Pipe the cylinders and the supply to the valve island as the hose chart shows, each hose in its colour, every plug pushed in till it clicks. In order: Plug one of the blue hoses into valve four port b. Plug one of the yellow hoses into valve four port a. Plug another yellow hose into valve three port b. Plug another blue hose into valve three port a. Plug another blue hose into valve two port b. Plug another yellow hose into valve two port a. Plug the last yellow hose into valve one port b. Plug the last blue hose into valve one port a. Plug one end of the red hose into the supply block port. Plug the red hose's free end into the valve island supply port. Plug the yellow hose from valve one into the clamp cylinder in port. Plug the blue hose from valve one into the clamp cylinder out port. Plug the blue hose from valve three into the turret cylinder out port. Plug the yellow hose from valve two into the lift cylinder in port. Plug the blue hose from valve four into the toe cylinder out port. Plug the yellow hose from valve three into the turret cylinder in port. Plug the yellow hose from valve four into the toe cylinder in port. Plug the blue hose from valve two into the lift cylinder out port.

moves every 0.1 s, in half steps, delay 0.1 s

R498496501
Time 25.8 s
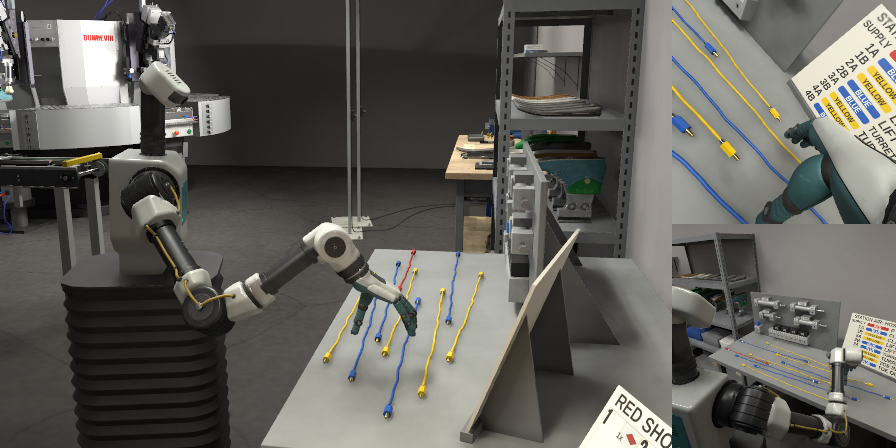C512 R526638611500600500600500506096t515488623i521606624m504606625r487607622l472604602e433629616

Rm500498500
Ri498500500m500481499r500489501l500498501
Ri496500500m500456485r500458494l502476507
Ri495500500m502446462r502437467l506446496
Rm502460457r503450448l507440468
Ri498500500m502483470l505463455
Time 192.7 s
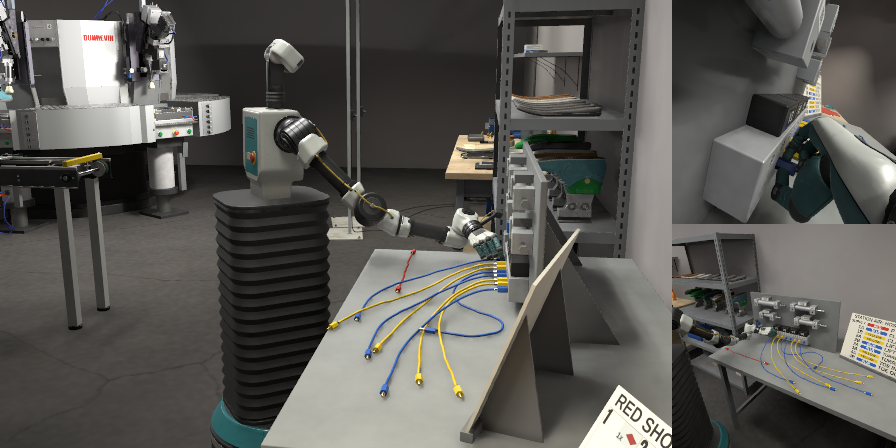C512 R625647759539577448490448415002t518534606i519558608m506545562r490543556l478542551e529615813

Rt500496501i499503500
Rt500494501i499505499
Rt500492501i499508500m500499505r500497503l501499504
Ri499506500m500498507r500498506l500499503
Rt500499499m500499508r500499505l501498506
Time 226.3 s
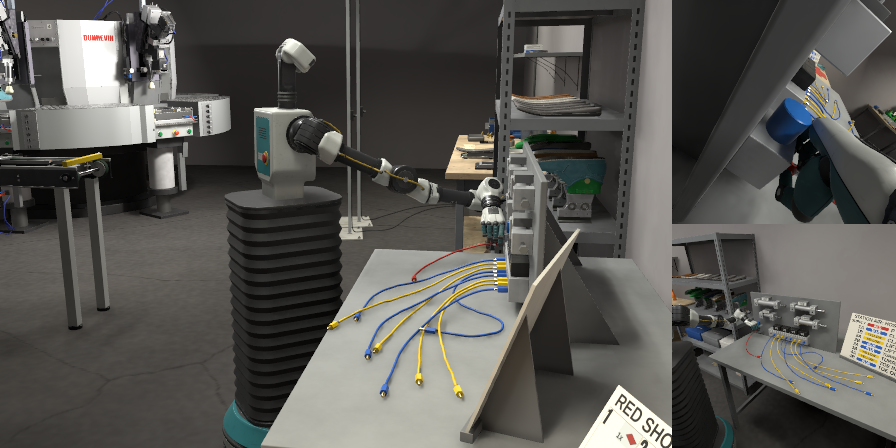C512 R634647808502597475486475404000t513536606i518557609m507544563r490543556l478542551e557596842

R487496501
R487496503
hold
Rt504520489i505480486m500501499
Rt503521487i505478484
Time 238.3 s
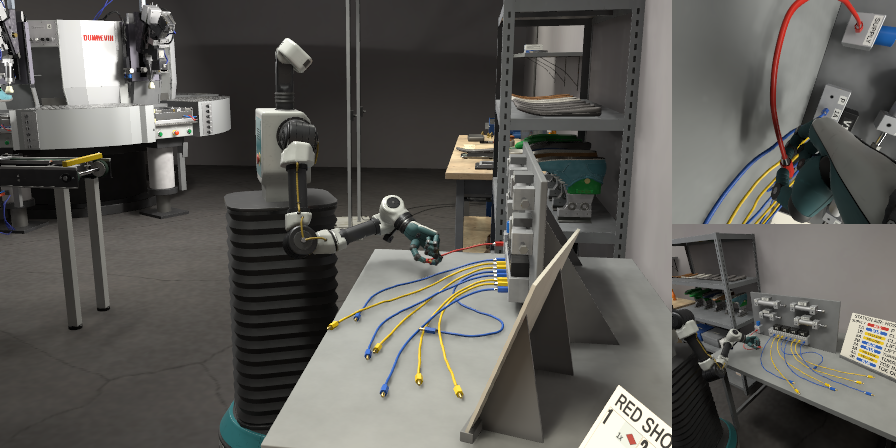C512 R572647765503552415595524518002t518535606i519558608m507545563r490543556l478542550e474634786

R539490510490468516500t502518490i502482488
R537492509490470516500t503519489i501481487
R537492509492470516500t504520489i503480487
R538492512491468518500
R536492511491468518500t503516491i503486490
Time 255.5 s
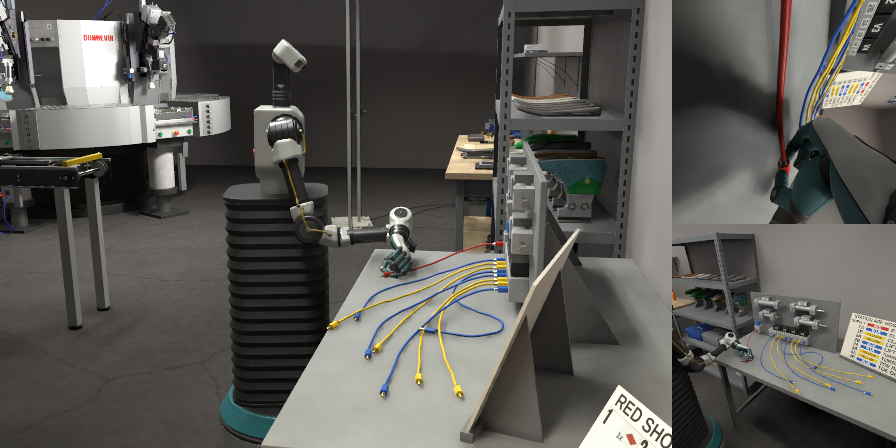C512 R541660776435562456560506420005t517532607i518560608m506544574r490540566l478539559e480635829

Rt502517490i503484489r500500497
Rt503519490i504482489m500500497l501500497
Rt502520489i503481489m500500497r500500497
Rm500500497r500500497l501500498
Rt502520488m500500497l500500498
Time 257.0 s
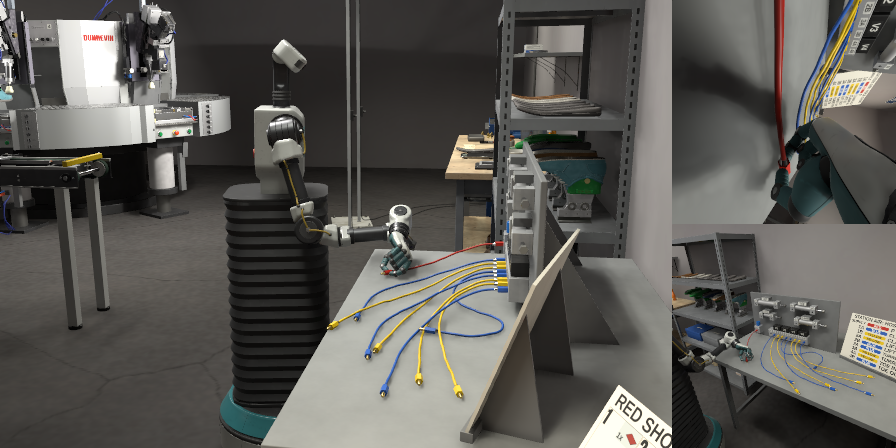C512 R540658776435562456560506420003t518534606i519559608m507545563r490542556l478541551e480635829

R518462501500480506500t501509495i501491495r500501499
R529464501502470507500
R537470501502466509500m500500501r500501500
R541478500501464511500t501510494
R541482500501464511500t501512493i502489493
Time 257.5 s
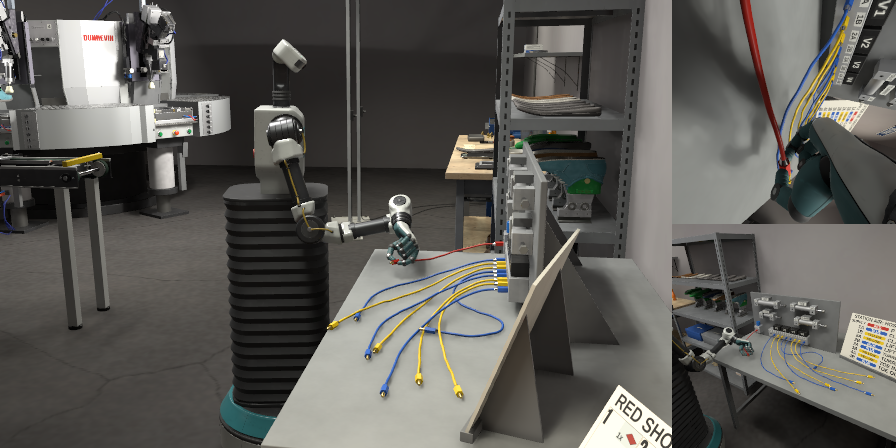C512 R549649775443557441577513438003t518534606i518558608m507545562r490543555l478542550e482635829

R541484500501464511500t502515492i503487492
R539486502501464511500t501517490i503485490
R537490501501464513500t502519489i504483489
R535490501501464513500t502520487i504481487
R535490501501464513500
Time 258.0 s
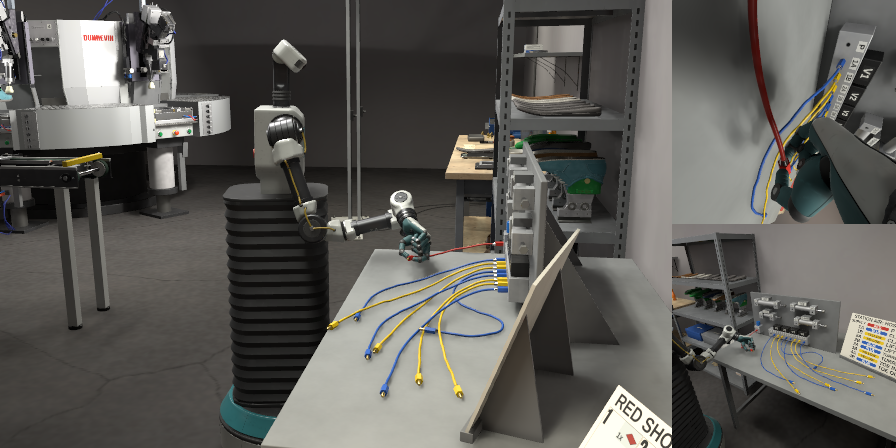C512 R560647774459553425591523466003t518534606i518558608m506546562r490543556l478542550e483634828

R535490501501466511500
R533492500499466510500
R533492500499464512500
R532494502498464514500
R532492502499464512500
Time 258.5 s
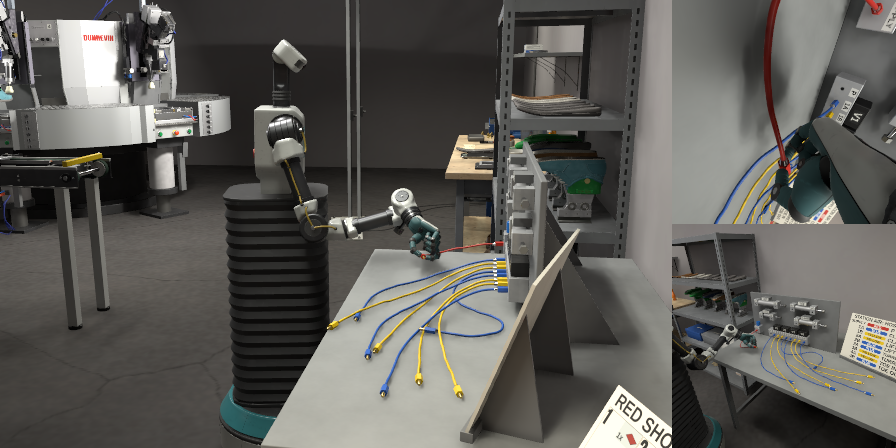C512 R569645773477549416594533493003t518534606i519558608m506546562r490543556l478542550e484633827

R533494500497464512500
R531494500497466512500
R531496502498466514500
R532494502497464514500
R533494500497464514500
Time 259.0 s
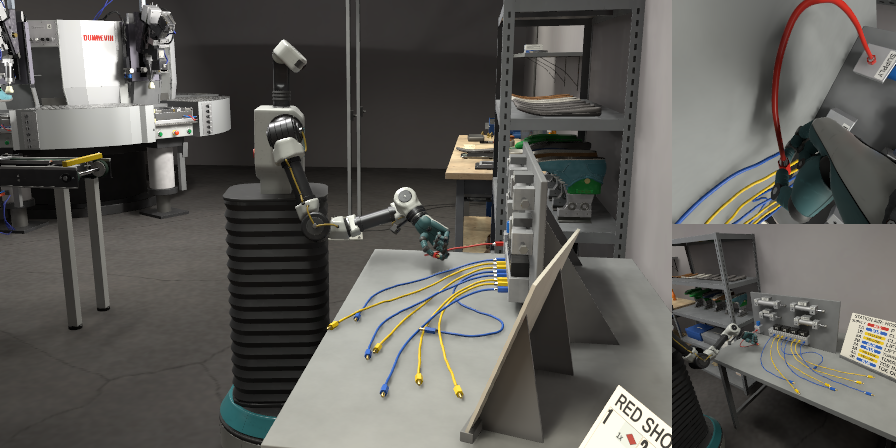C512 R579645773499546411587545522003t518534606i519559608m506546562r490543556l478542550e486632824

R533494500497466514500
R533494500495466513500
R533496500495464513500
R533496500495464513500
R533496500495466513500
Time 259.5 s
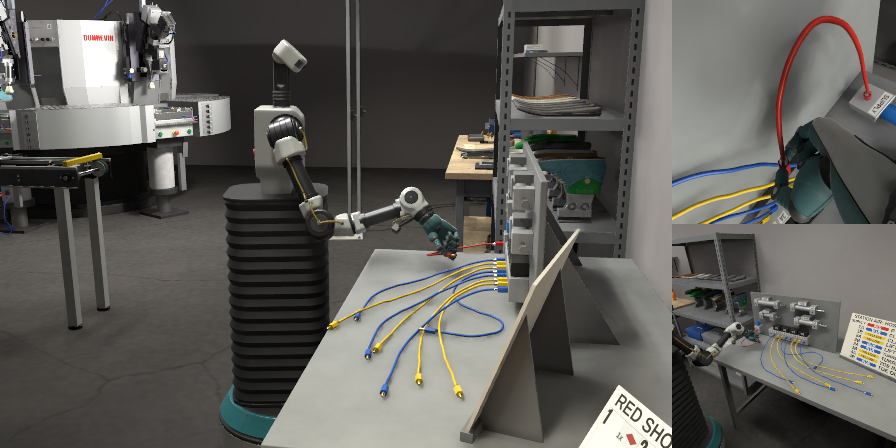C512 R590644773524542413567557547003t518534606i519559608m506546562r490543556l478542550e491628820

R535496501495466513500
R535496499495466513500
R537496499493464513500
R537496499493464513500
R539498500493466513500
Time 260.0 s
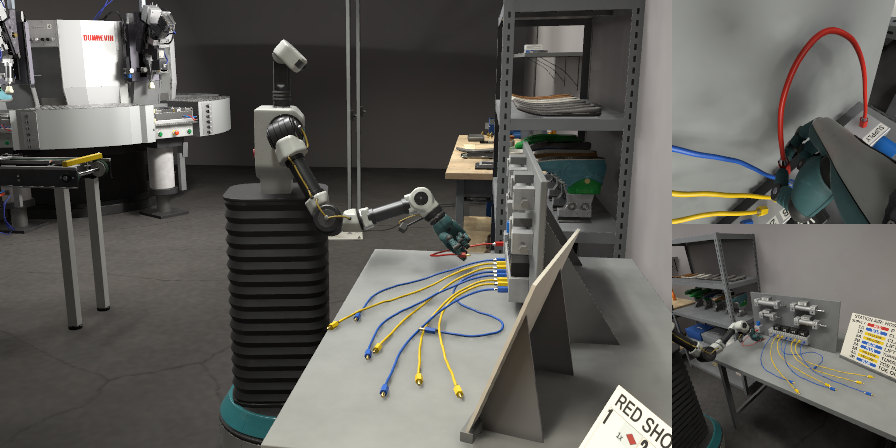C512 R600644772544542420545567559003t518534606i519559608m506546562r490543556l478542550e497625818

R542498498493466513500
R546500497490466514500
R549500496491466512500
R552502497494474509500
R551502494495482505500
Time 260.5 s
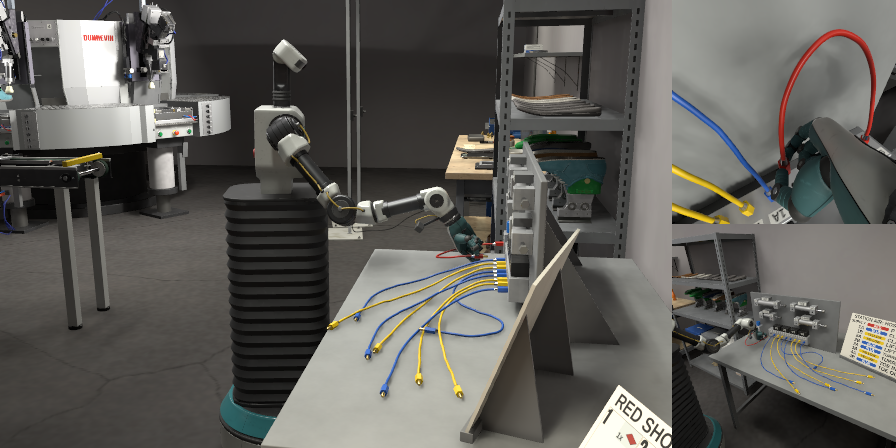C512 R615646771562542434517575564003t518534606i519559608m506546562r490543556l478542550e511614819

R533500498497492503500
hold
Rt502519489i503483489
Rt501514492i502487492m500500499r500500499
Rt501510495i501491495
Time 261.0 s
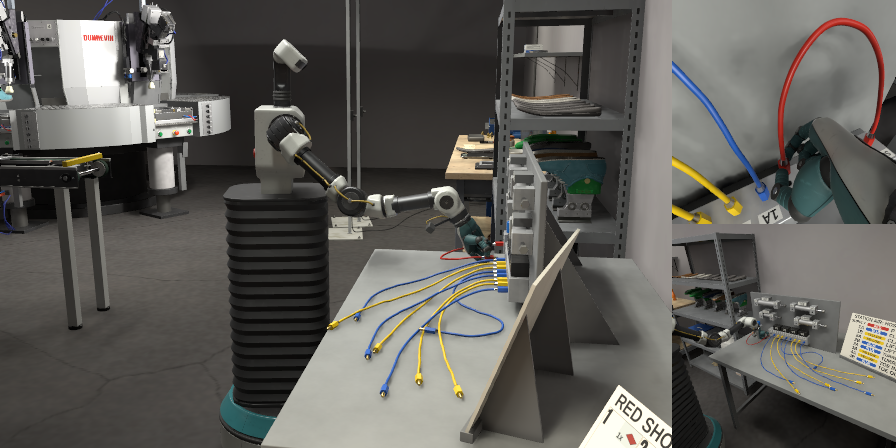C512 R619646771564542435513576563003t518534606i519559608m506546562r490543556l478542550e516610821

Rt501508495
R498496501
R496496501t501509495m500500501
hold
hold
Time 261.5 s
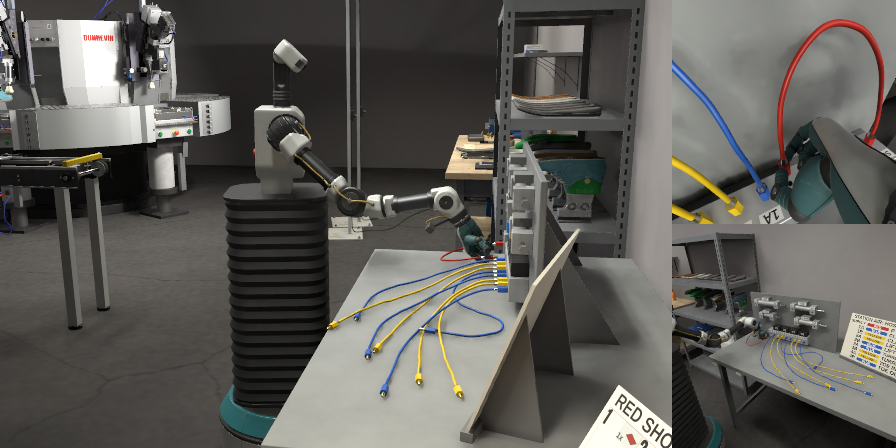C512 R619646771564542435513576563003t518534606i518558608m506546562r490543555l478542550e516610820

hold
hold
R504496501499492496500
R510496501499482489500
R511498497497478487500
R511498497497480489500
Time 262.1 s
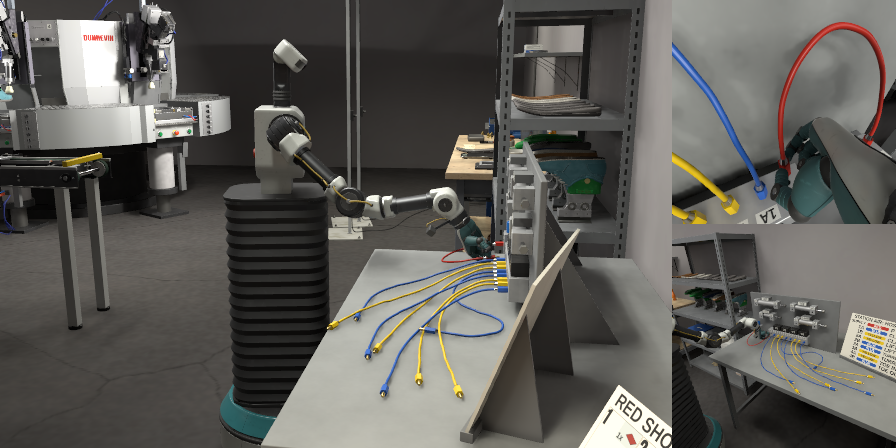C512 R621646771570539441512576564003t518534606i518558608m506546562r490543555l478542550e515611819

R506496500498488493500
R501496502
hold
hold
R500496502
R502496500
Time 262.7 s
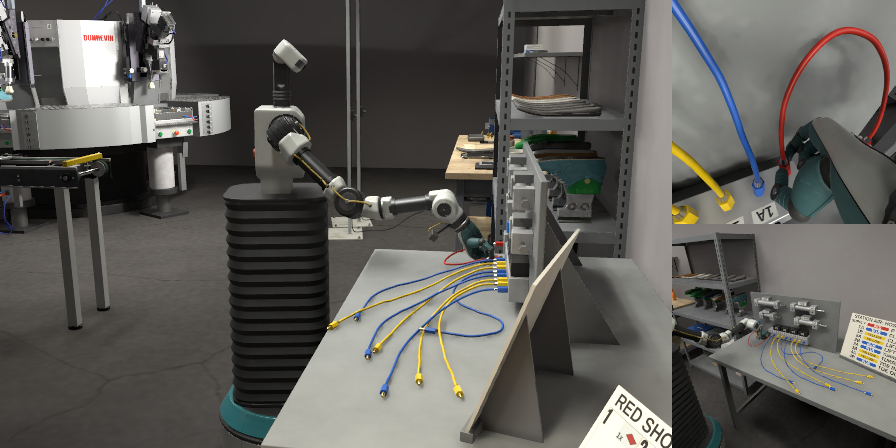C512 R623646770576535445510577564003t518534606i518558608m506546562r490543555l478542550e514610817

R506496501
R508496502
R508496502
R508494500
hold
